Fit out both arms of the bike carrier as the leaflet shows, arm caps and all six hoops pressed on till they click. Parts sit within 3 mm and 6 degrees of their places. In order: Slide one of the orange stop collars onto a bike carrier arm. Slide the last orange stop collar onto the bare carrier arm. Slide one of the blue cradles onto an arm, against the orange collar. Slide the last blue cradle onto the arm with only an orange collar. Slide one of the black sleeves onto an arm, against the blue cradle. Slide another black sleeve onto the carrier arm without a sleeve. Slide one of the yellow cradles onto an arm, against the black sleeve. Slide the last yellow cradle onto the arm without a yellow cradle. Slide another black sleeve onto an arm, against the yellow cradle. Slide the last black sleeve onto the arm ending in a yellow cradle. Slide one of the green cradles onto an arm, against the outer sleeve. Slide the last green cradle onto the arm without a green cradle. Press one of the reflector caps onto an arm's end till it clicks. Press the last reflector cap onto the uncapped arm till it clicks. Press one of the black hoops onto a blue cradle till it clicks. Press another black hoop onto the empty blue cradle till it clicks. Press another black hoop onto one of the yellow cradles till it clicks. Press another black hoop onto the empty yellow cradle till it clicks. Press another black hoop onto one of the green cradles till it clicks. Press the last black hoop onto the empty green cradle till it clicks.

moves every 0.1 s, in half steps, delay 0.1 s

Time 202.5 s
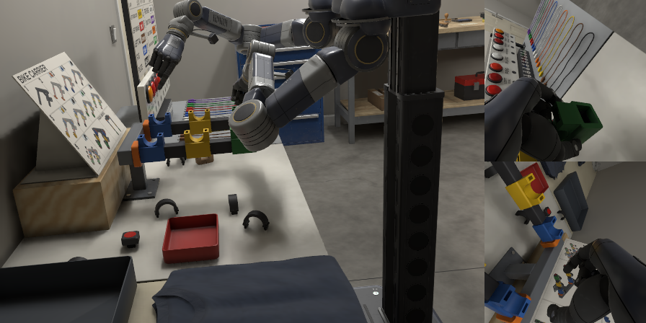C520 R437570612450587498504500400033t515514624i515579625m506544574r490540566l478539560e505554693 L493603622465594498504499400023t516480624i516429625m507455563r490458556l478459551e503582526

L489498497
hold
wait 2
L504500499t500489498i501511498
Lt499500500i500501500
Lt500501500i500499500
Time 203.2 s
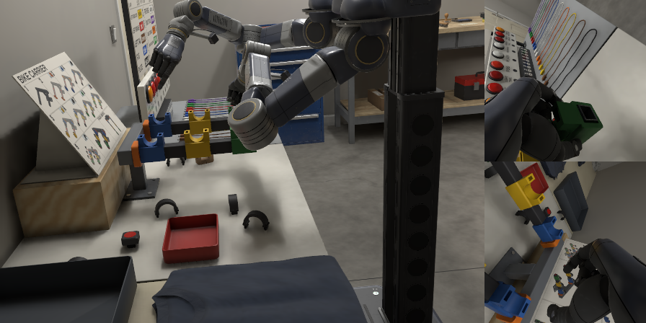C520 R437570612450587498505500400033t515514624i515579625m506544574r490540566l478539560e505554693 L491603622465594498504499400025t516482624i516428626m507455563r490458556l478459551e503582525

L504498499t500502500i500498500
Lt500503500i500497500
L504500499t500507500i500492500m500501503r500501502l500501502
Lt500507500i500491500m500501507r500503503l500501504
Lm500502507r500501506l500501503
Lm500500506r500501504l501501505
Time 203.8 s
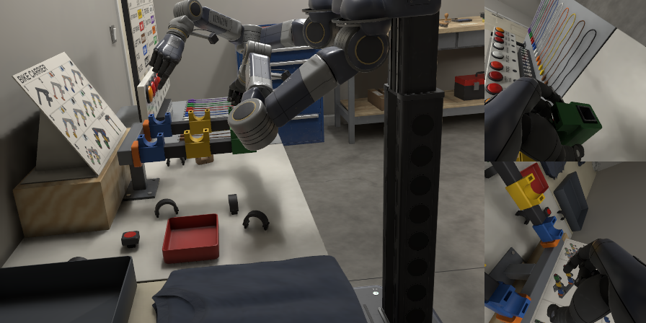C520 R438570612450587498505500400033t515514624i515579625m506544574r490540566l478539560e505554693 L492603622465594498504499400037t516489624i516418626m507457569r490460560l478460555e503582525

Lt499499500i499500500m500500504
R503498509 L504488499m500499503r500500502l501501503
R502498526 L509472497t500499500r500500502
R500500552 L502446493504496499500r500500502l500500501
R497500579 L485420487507488496500m500500501r500500502l500500501
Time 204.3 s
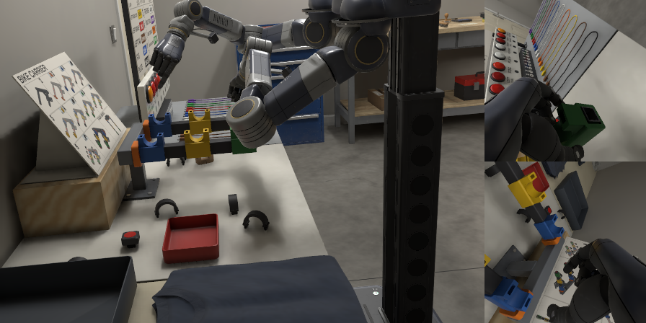C520 R437570618450586498504500400033t515514624i515579625m506544574r490540566l478539560e507556695 L492597621465594499505500400037t515489624i515418626m507456573r490460564l479461559e501580526

R497498579e532508528 L463410477509482492500e480456494
R499498558e521500519 L442416473510478490500r500500502
R500498533 L426428459512474489500
L421440448513472488500
L423458432515472489500
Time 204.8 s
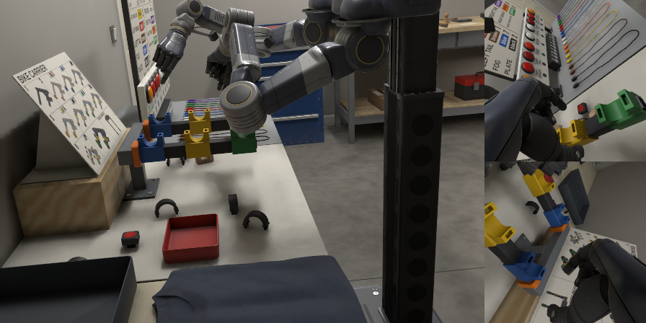C520 R436570632450586498505500400033t515514624i515579625m506544574r490540566l478539560e513557700 L476576612474597502527509404037t515489624i515418626m507456574r490460566l479461560e498571522

L431478420515472489500
L439496409515470486500
L448510403515468486500e539532442
L455520399516468488500e546536441
R501500499 L462526398516468488500
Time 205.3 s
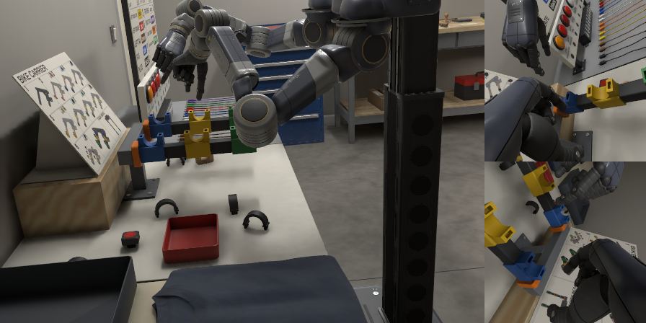C520 R436570632450586498505500400033t515514624i515579625m506544574r490540566l478539560e513557700 L459576588485598510555517418037t515489624i515418626m507456574r490460566l479461560e507578507

L465532398515468486500
L468534401513468488500
L469536403513468488500
L469538403515468486500
L468540401515468486500e546528482
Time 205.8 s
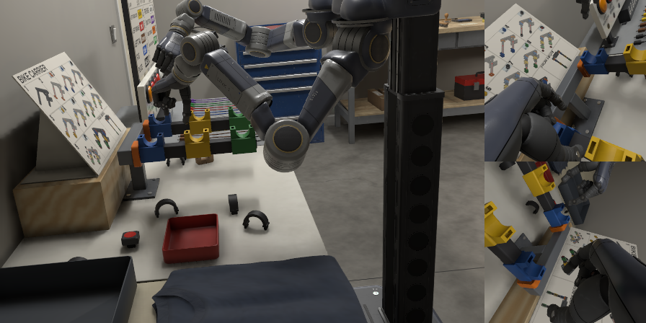C520 R436570632450586498505500400033t515514624i515579625m506544574r490540566l478539560e513557700 L450585561493597521579519441037t515489624i515418626m507456574r490460566l479461560e522590498

L469542403515468486500e542522483
L469544403515470486500e536520489
L468546404516470488500e530518494
L468546404515468489500e524514494
L469550406513468488500
